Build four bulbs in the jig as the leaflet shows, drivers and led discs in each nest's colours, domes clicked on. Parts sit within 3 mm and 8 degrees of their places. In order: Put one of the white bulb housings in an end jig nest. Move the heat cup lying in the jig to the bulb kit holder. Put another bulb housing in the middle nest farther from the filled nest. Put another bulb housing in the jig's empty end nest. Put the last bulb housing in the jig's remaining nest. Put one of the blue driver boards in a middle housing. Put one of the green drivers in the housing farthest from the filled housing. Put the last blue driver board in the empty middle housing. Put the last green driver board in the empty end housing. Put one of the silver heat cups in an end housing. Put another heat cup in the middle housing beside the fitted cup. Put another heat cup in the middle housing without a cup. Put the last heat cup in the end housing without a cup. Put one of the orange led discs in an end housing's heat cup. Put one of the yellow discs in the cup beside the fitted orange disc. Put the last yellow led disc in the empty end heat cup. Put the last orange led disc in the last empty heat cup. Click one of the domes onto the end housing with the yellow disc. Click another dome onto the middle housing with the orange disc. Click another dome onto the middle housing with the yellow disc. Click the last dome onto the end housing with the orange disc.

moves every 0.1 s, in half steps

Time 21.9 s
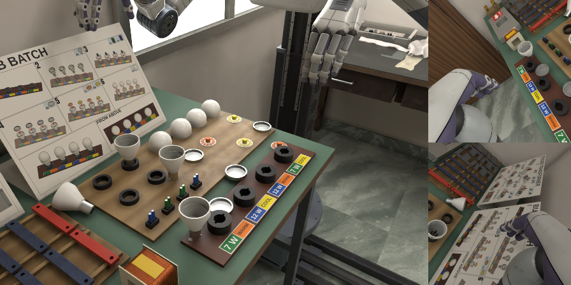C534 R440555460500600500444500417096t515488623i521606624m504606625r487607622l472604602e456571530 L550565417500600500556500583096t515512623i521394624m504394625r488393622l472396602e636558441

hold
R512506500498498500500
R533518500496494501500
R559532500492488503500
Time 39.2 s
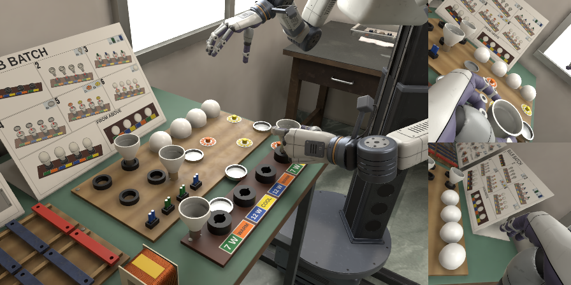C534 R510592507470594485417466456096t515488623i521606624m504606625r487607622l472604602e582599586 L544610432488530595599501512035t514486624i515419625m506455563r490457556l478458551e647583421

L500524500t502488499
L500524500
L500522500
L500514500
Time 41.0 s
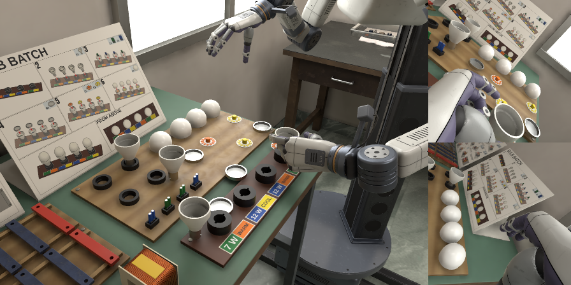C534 R510592507470594485417466456096t515488623i521606624m504606625r487607622l472604602e582599586 L544612428488530595599501512047t515496624i515411625m506456573r490460564l479461558e645584421

L491466461488506502500r500500502
L477474463476508504500t500497500i500503500l500500501
L468486467469510508500t500493500i500508500m500500499r500500499l500499499
L462496468465512508500t500498500i500502500m500500501r500500501l500500501
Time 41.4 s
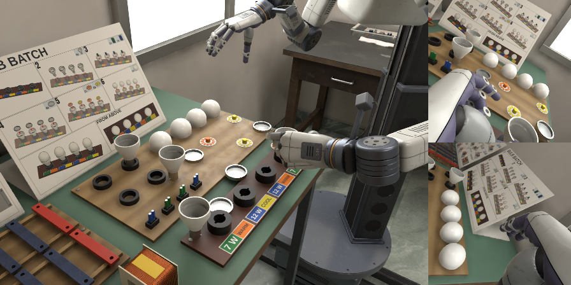C534 R510592507470594485417466456096t515488623i521606624m504606625r487607622l472604602e582599586 L540608422492543590600505507043t515493624i515414625m506457574r490459565l479461559e642581413

L460502471463512507500t500493500i500506500m500500499r500500499l500500499
L462504470463512507500t500501500i500498500m500500501r500500501l500500501
L462506470463514509500e464480458
L462506470463514509500e464480460
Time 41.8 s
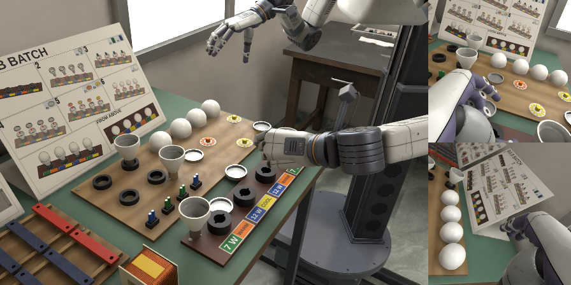C534 R510592507470594485417466456096t515488623i521606624m504606625r487607622l472604602e582599586 L533610415497564577599511495039t515490624i515416625m506457574r490459566l478461559e634578404

L462506470461512507500
L463504472461512507500
L463504472463512509500
L463506472463512509500
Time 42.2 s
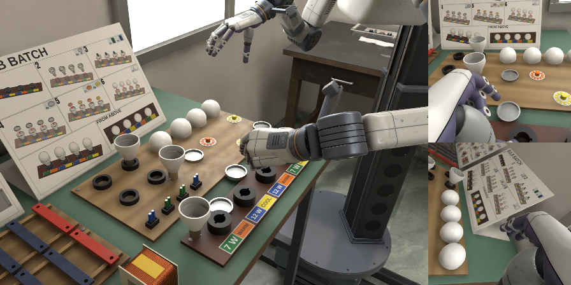C534 R510592507470594485417466456096t515488623i521606624m504606625r487607622l472604602e582599586 L524612407499584555597514482041t515492624i515415625m506457574r490459566l478461559e627574397

L464508472463512509500
L464506472463514507500
L462506470463512507500
L462508470461512509500
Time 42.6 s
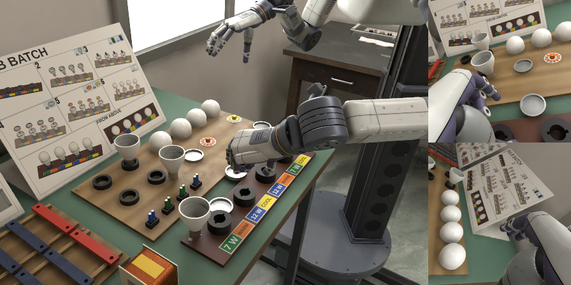C534 R510592507470594485417466456096t515488623i521606624m504606625r487607622l472604602e582599586 L516614400498595531594512469041t515492624i515415625m506457574r490459566l478461559e620571392

L464508472463512509500
L465508474463514509500
L465510474463512509500
L465514474463512509500
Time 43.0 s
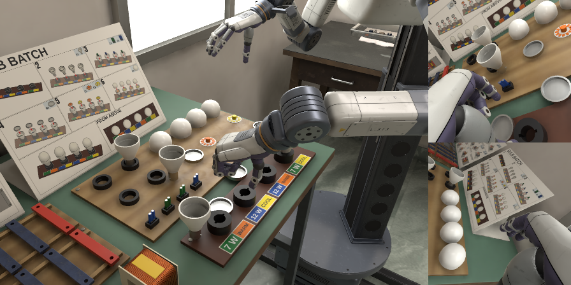C534 R510592507470594485417466456096t515488623i521606624m504606625r487607622l472604602e582599586 L510615395495600508591508459041t515492624i515415625m506457574r490459566l478461559e614568389

L465520474465512508500
L471528477468510506500
L479538483478508504500
L488534492488504502500
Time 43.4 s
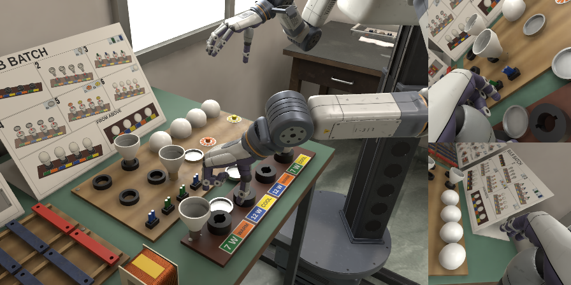C534 R510592507470594485417466456096t515488623i521606624m504606625r487607622l472604602e582599586 L504621389491599488588502452041t515492624i515415625m506457574r490459566l478461559e609568388

L496518499494502503500
L500504500
hold
hold
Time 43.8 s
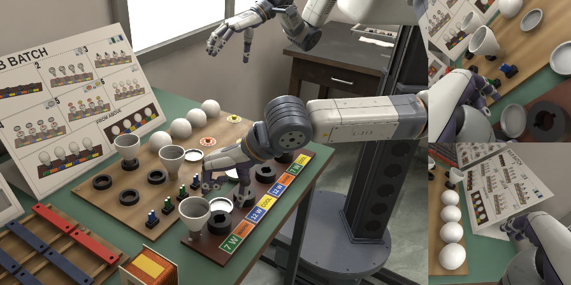C534 R510592507470594485417466456096t515488623i521606624m504606625r487607622l472604602e582599586 L503623389490598486587502451041t515492624i515415625m506457574r490459566l478461559e609569389

L500510500
L500520500
L500524500
L500520500
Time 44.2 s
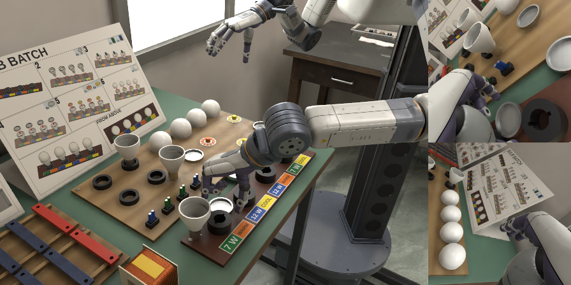C534 R510592507470594485417466456096t515488623i521606624m504606625r487607622l472604602e582599586 L503627389490598486587502451041t515492624i515415625m506457574r490459566l478461559e608570390

L500516500
L500510500t500494500i500506500
L500506500t500488500i500512500
L500504500i500512500
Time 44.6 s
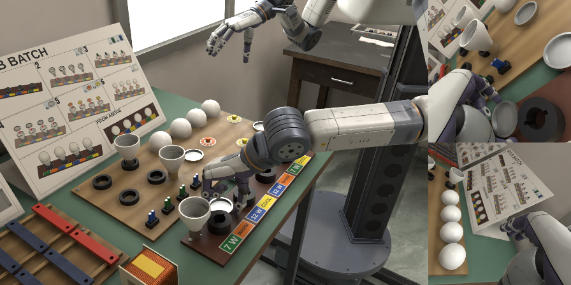C534 R510592507470594485417466456096t515488623i521606624m504606625r487607622l472604602e582599586 L503628389490598486587502451032t514486624i515422626m506457574r490459566l478461559e608571391

Lt500489500i500505500
Lt501500500
Lt501496499i501506499m500500498r500500498l501500499
Lt501495499i501508499m500500497r500500497l501500497
Lt501493499i501509499m500500497
L501492504m500500497r500500497
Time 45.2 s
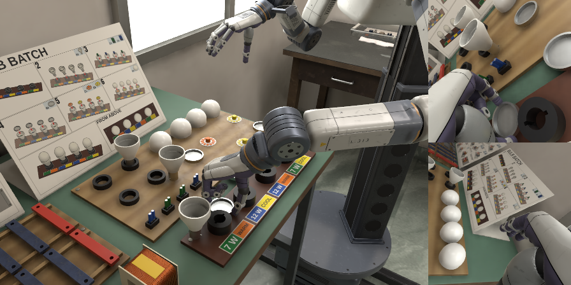C534 R510592507470594485417466456096t515488623i521606624m504606625r487607622l472604602e582599586 L503629389490598485587502451030t514486624i515425625m506457572r490459563l479461557e608571391

L502470512m500500497r500500497l500500498
L502448532500498500500t501492499m500500497l500500498
L505438560500494500500m500500497r500500497l500500498
L506448588500492500500m500500497l500499498
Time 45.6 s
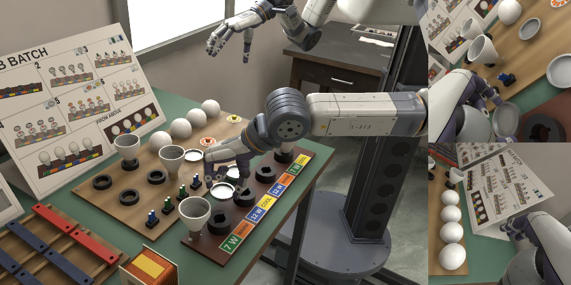C534 R510592507470594485417466456096t515488623i521606624m504606625r487607622l472604602e582599586 L504620395490598485588502452030t515486624i515425625m506457568r490460560l479461555e610569389

L507470606500490500500
L506494615500488500500m500499498r499499498l500499498
L505510617500486500500
L506522615502486500500
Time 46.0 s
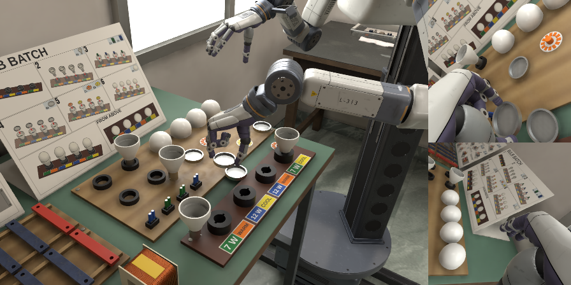C534 R510592507470594485417466456096t515488623i521606624m504606625r487607622l472604602e582599586 L505617417491598484592502460031t515486624i515425625m506456565r490459558l478459553e610575394

L506530611502488500500e490568569
L506536590500490500500
L503540560
L501538530500498500500
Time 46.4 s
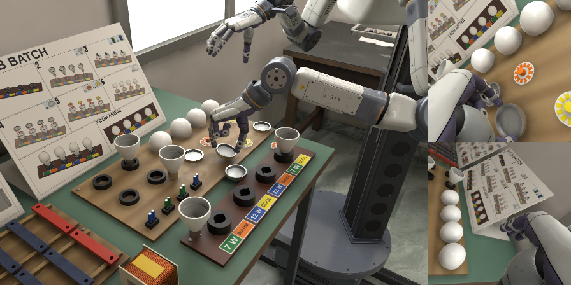C534 R510592508470594485417466456096t515488623i521606624m504606625r487607622l472604602e582599585 L506624436492598484594502467024t515481624i516430625m506456565r490459558l478459552e609587407

L500530510t500494500i500506499m500500499r500499500l500499500
L500518502t500498501i500502500m501500500
L502516500t500504501i499493501m500501504r500500503l501501503
Lt501512501i499483501m500500506l500501503
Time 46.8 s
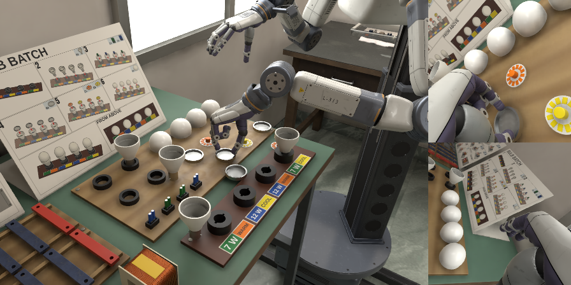C534 R511592508470594484417466456096t515488623i521606624m504606625r487607622l472604602e582599586 L506626437492598484594502467019t513478623i516433625m507456566r490458558l478459553e609588408

Lt502514501i500482501m499500506r500501507l501502506
Lt502514501i500488500m500500506
Lt501507500r500501505l501501504
Lr500500502l500500502
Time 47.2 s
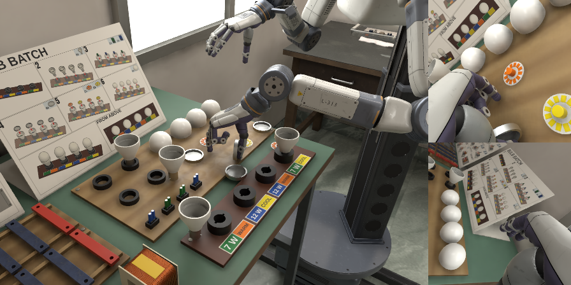C534 R510593507470594485417466456096t515488623i521606624m504606625r487607622l472604602e582599586 L506628437493598484594501467041t515492625i515415626m506456573r490459564l479461558e609588409

Lt500501500
Lt500499500
hold
hold
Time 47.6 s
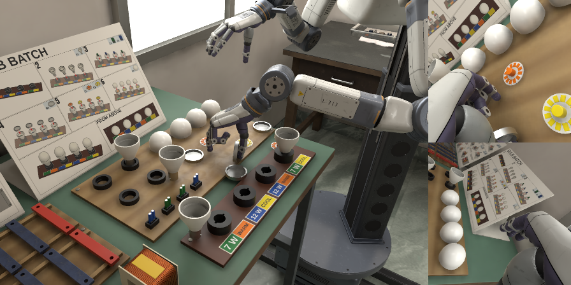C534 R510592507470594485417466456096t515488623i521606624m504606625r487607622l472604602e582599586 L506628437492598484594502467043t515493624i515415625m506456574r490459566l478461560e609588409

hold
hold
hold
L502486498
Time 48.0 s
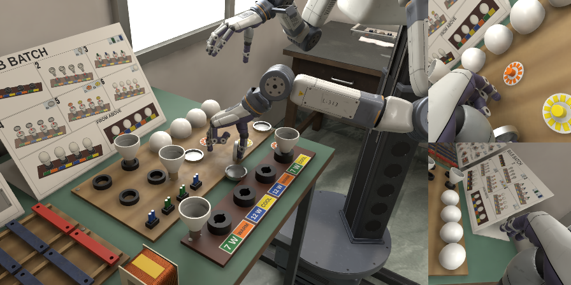C534 R510592507470594485417466456096t515488623i521606624m504606625r487607622l472604602e582599586 L506628437492598484594502467043t515493624i515415625m506456574r490459566l478461560e609588409

L501472496
L499464496
L495466497
L487476498
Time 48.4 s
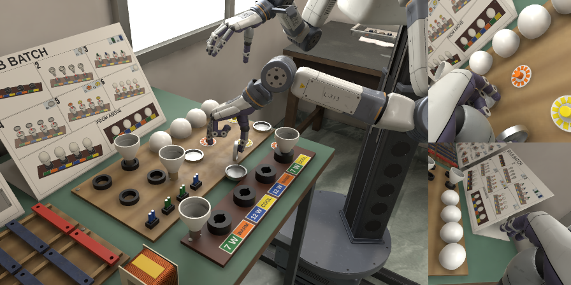C534 R510592507470594485417466456096t515488623i521606624m504606625r487607622l472604602e582599586 L506623436492598484594502467043t515493624i515415625m506456574r490459566l478461560e608587406

L482486501
L480494504
L481494505
hold
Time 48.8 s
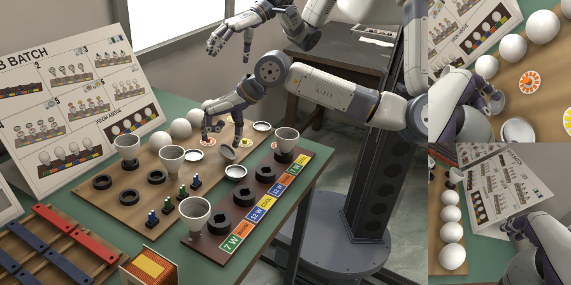C534 R510592507470594485417466456096t515488623i521606624m504606625r487607622l472604602e582599586 L502620437492598484594502467043t515493624i515415625m506456574r490459566l478461560e604587407

hold
L500500498
hold
hold
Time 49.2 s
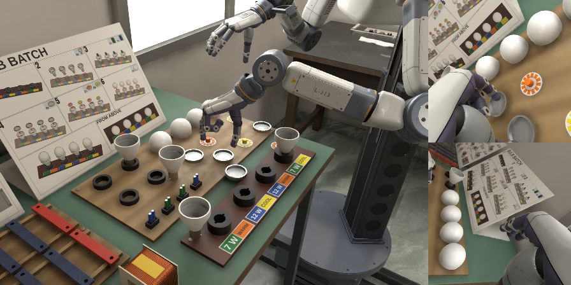C534 R510592507470594485417466456096t515488623i521606624m504606625r487607622l472604602e582599586 L502620437492598484594502467043t515493624i515415625m506456574r490459566l478461560e603587407

hold
L477490494502496500500t500503500i500496500
L451478486504494497500
L423466479508494497500
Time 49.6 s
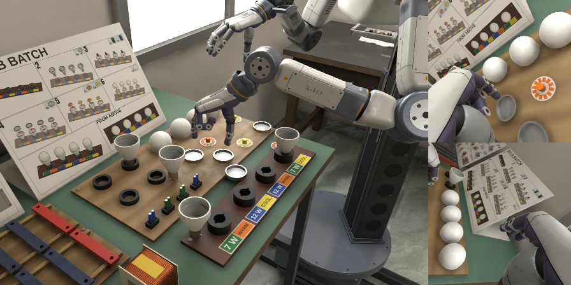C534 R511592507470594485417466456096t515488623i521606624m504606625r487607622l472604602e582599586 L496617435494599486595501469046t515495624i515411625m506456574r490459566l479461560e599587407

L404458476509492496500
L393452472509490496500
L393452472509490496500
L393454472510492498500
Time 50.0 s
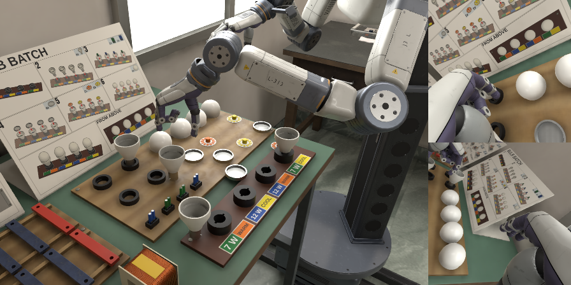C534 R510592507470594485417466456096t515488623i521606624m504606625r487607622l472604602e582599586 L477609430497600492597500475047t515495624i515411625m506456574r490459566l479461560e578584409

L393456472510492498500
L393470472509490496500
L396486474509490496500
L424512483506494499500
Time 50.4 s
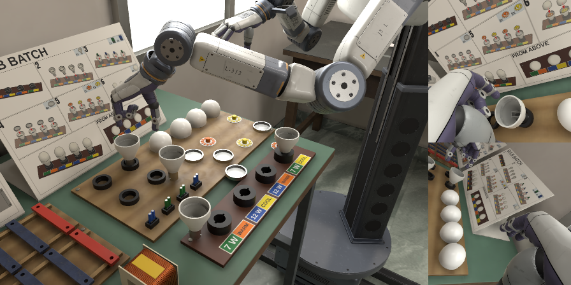C534 R510592507470594485417466456096t515488623i521606624m504606625r487607622l472604602e582599586 L454603424501600500598499481047t515495624i515411625m506456574r490459566l478461560e558575415

L456530494502496502500
L484528499
hold
hold
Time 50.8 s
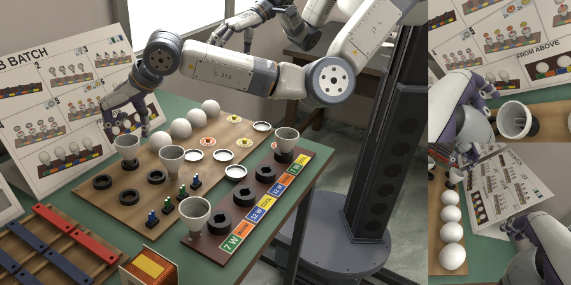C534 R510592507470594485417466456096t515488623i521606624m504606625r487607622l472604602e582599586 L450607424500600500598500482047t515495624i515411625m506456574r490459566l478461560e553574418

hold
hold
L498516500
L496530503
